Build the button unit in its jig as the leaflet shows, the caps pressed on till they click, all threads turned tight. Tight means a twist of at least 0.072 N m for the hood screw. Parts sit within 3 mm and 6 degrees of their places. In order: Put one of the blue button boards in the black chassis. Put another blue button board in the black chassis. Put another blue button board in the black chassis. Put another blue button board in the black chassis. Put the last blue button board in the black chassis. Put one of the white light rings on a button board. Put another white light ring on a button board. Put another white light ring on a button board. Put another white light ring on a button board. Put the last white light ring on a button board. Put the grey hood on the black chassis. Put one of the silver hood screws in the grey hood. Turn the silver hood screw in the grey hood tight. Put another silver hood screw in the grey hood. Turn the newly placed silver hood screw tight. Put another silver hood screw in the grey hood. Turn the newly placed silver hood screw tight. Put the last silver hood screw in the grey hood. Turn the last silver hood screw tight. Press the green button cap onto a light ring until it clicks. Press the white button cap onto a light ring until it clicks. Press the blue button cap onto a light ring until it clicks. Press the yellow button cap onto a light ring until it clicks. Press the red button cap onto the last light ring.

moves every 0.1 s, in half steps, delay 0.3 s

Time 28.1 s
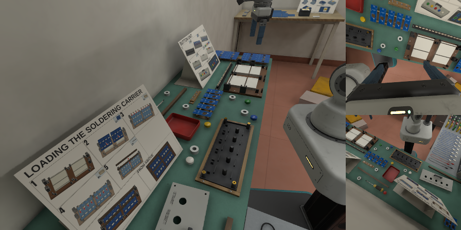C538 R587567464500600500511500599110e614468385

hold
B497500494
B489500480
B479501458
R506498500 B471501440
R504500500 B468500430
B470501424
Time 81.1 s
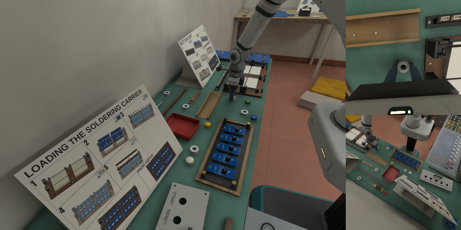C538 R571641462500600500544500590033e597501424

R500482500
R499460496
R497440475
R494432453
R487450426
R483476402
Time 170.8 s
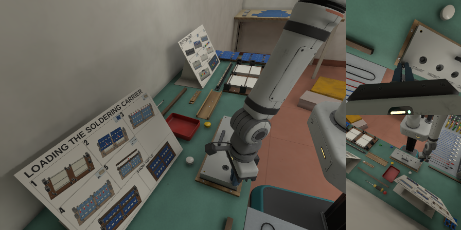C538 R539634332499600500503500600008e578490343

R506500498497610500500
R505500497497608500500
R505500497499608498500
R503500498499610498500
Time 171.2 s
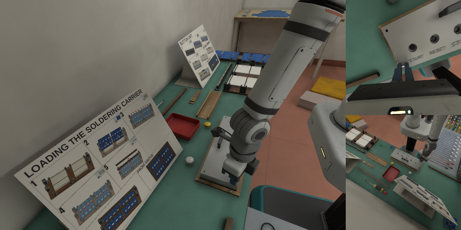C538 R539634332499600501576500565008e578491342

R503500498499610498500
R503500498498608501500
R502500496498608501500
R502500496499602498510
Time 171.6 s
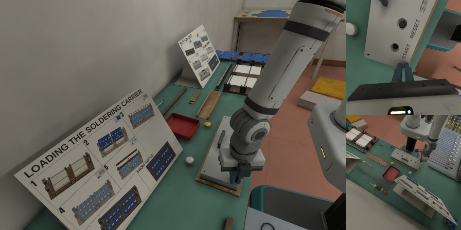C538 R539634332500600501599500488008e578491343

R500500497499570498500
R502500499500532500500
R502500499500510500500
hold
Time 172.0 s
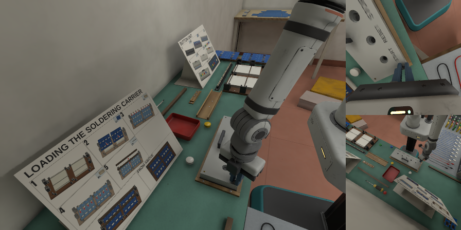C538 R540634332500600500560500420008e578491343

hold
hold
hold
R500498500500454500500
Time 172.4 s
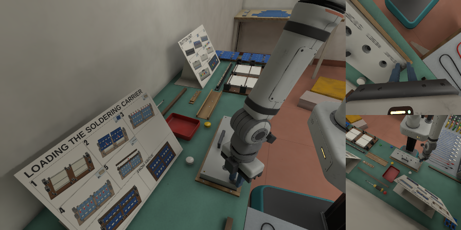C538 R540634332500600500547500412018e578491342

R500498500500408500500
R500500500500392500500
R500500500500390500500
R500500500500390500500
R500500500500390500500
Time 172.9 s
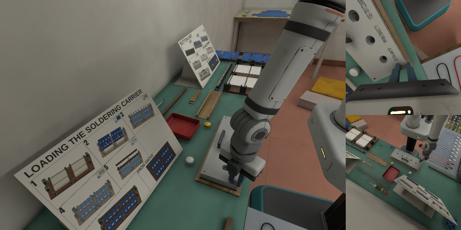C538 R540634332500600500574500433018e578490343

R500500500500392500500
R500500500500392500500
R501498502500390500500
R501498502500390500500
